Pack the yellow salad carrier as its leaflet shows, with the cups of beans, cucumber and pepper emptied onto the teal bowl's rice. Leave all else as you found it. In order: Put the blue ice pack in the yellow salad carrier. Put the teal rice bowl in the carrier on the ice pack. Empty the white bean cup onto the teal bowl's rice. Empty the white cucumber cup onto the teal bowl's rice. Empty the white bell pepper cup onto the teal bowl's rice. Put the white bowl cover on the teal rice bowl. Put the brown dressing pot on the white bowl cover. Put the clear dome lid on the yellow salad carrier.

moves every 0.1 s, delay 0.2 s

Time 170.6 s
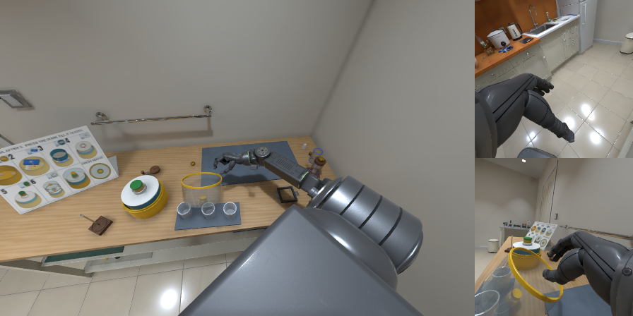C548 R484641354433565464427448544023t512521604i520557605m505557605r492534555l482533550e571609303 L385608226461591515524495597081t513510603i518411604m503410605r489410602l476412586e393508203 E460549

R502505499
hold
hold
hold
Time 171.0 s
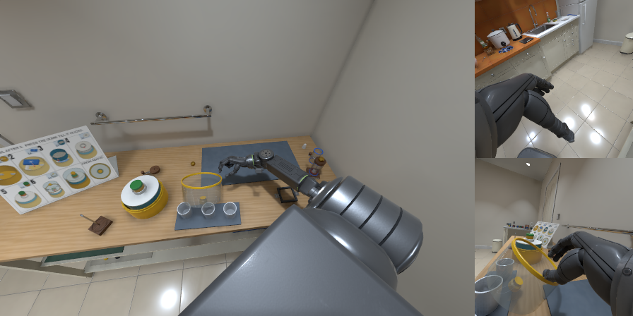C548 R485645354433565463426448542023t512521604i520557605m505557605r492534555l482533550e570610303 L385608226461591515524495597081t513510603i518411604m503410605r489410602l476412586e393508203 E460549

R499503497
R498507495500499500500
R497513491
R496518488500499500500
R496519487
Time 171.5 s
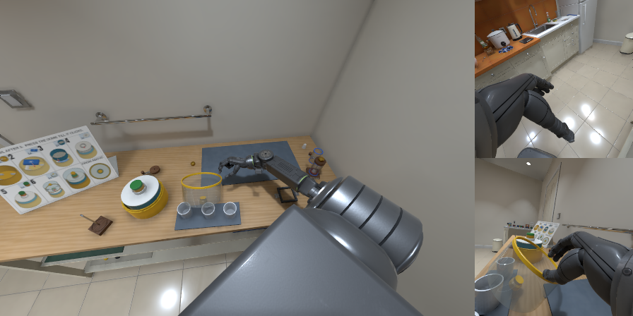C548 R485646353434565463426448542023t512521604i520557605m505557605r492534555l482533550e569611302 L385608226461591515524495597081t513510603i518411604m503410605r489410602l476412586e393508203 E460549

R496517488t500502500i500497500m500498500
R497512491t500505500i500495500m500496500
R498507494i500495500
R499503497t500504500i500495500m500496500
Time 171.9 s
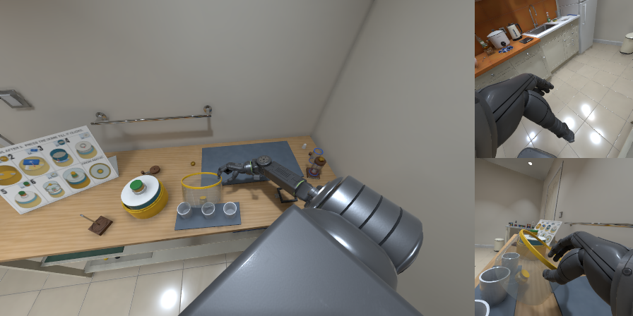C548 R483653350434565462425448542021t512522604i520556605m505556605r492534555l482533550e567613300 L385608226461591515524495597081t513510603i518411604m503410605r489410602l476412586e393508203 E460549

Rt500504500i500495500m500496500
Rt500504500i500495500m500496500
Rt500504500i500494500m500496500
Rt500504500i500494500m500496500
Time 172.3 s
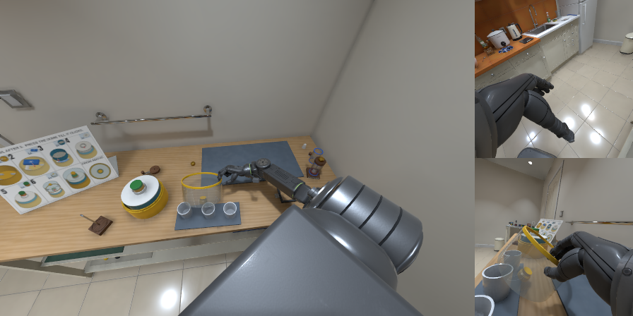C548 R483654349434565462425448542010t513528604i520550606m505551605r492534555l482533550e566614299 L385608226461591515524495597081t513510603i518411604m503410605r489410602l476412586e393508203 E460549

Rt500499500i500499499m500496500
Rm500496501
Rm500496500
Rt501510497i499495498m500497498
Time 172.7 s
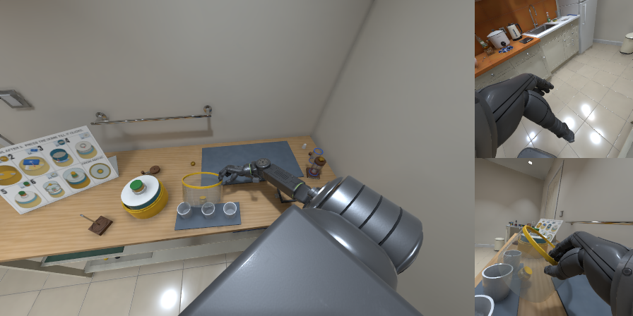C548 R483654349434565462425448542007t513527605i520547606m505546605r492534555l482533550e566613299 L385608226461591515524495597081t513510603i518411604m503410605r489410602l476412586e393508203 E460549

Rt503527488i497487495m499490493r500501498l500500498
Rt506540476i495480490m499483488r500500497l501500498
Rt507541472i495478488m499480486
Rt507539473i495478488r500500498l501500498
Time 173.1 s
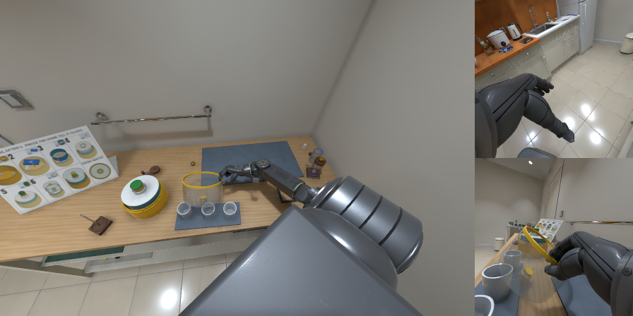C548 R483654349434565462425448542001t512531604i519545605m504544605r492534554l482533549e566613299 L385608226461591515524495597081t513510603i518411604m503410605r489410602l476412586e393508203 E460549

Rt506538474r500500498
Rr500500498l500500498
Rr499500498l500500498
R501499500
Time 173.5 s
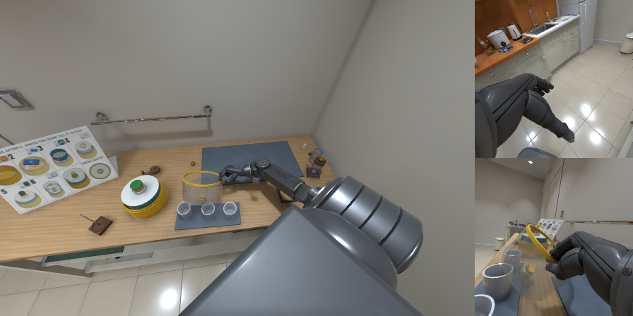C548 R483654349434565462425449542000t513533603i520545605m505544604r492534551l483533546e566613299 L385608226461591515524495597081t513510603i518411604m503410605r489410602l476412586e393508203 E460549

Rr500500498l500500498
hold
hold
R501498500
R501496500r500501499l500501499
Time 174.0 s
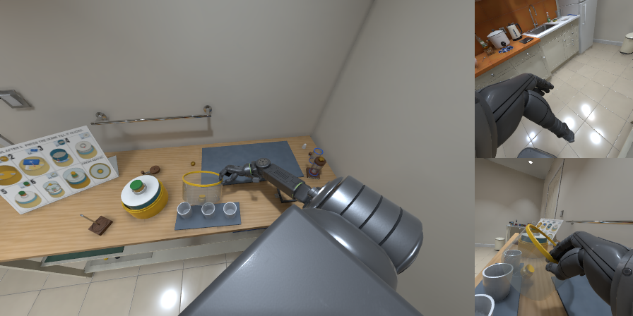C548 R483654349434565462425449542000t513533603i520545605m505544604r492534548l482533544e566613300 L385608226461591515524495597081t513510603i518411604m503410605r489410602l476412586e393508203 E460549

R501492502
R501488503
R501482505
R502479505t506537475i495478487m499482488r499501500l500501499
R502477505i495477486m499485489e508491508
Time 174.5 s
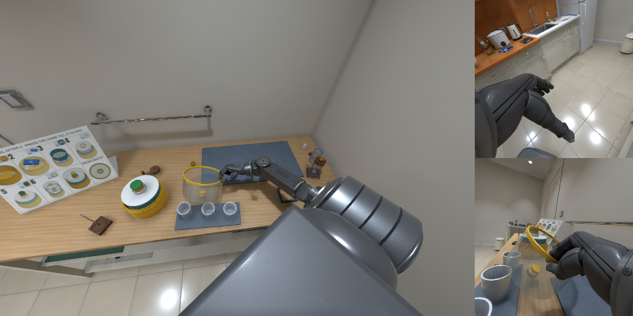C548 R483651350434565462425448542000t514533603i519545605m505542603r492534548l482534543e568612300 L385608226461591515524495597081t513510603i518411604m503410605r489410602l476412586e393508203 E460549

R502479504e507491508
R501484503
R500489502t503538474m499486490r500501499
R500493501
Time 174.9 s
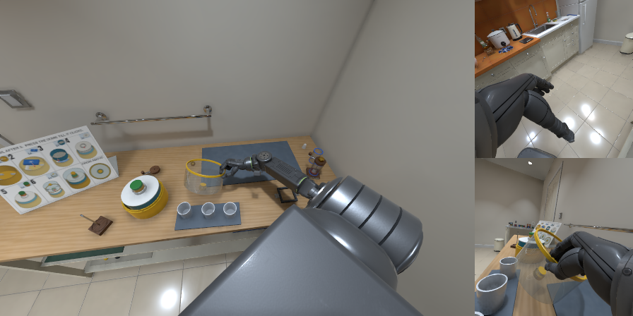C548 R484644352434565462425449542000t515533603i519545605m505541603r491535547l482535543e571609302 L385608226461591515524495597081t513510603i518411604m503410605r489410602l476412586e393508203 E460549

R501496500
R501498499
Ri495476486m499487492
hold
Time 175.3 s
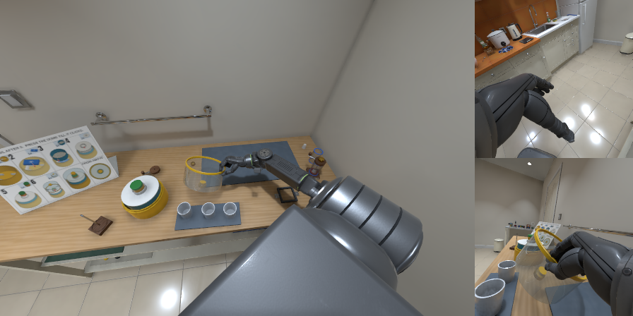C548 R484642353434565462425448542000t515533603i519545605m505541603r491536547l482535542e571609303 L385608226461591515524495597081t513510603i518411604m503410605r489410602l476412586e393508203 E460549

hold
Rt502537475m499486491
hold
hold
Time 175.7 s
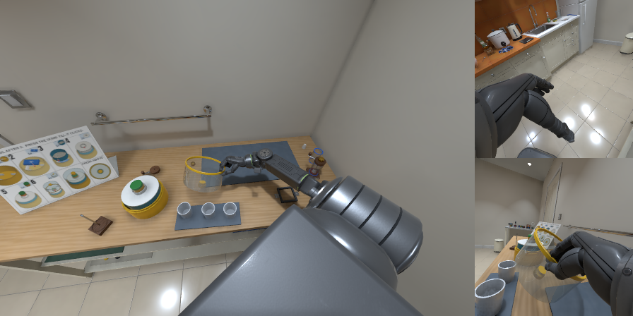C548 R484642353434565462425448542000t515533603i519545605m505541603r491536547l482535542e571609303 L385608226461591515524495597081t513510603i518411604m503410605r489410602l476412586e393508203 E460549

R500499498
hold
hold
hold
R501499499
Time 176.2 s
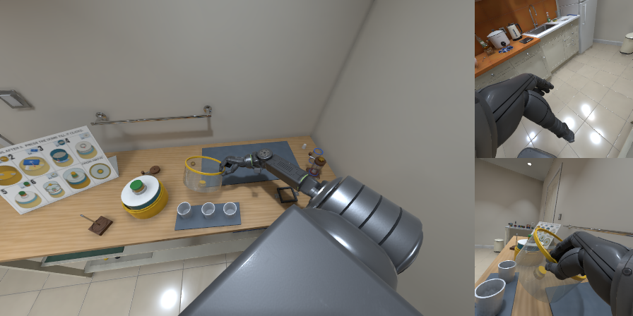C548 R484643352434565462425448542000t514533603i519545605m505541603r491536547l482535542e571609303 L385608226461591515524495597081t513510603i518411604m503410605r489410602l476412586e393508203 E460549

R501498500499501500500
R501497500497502500500t501537475i494476485m499487492
R501495501496503500500
R502494501494504499500
R502492502493505498500
R502491503491506497500
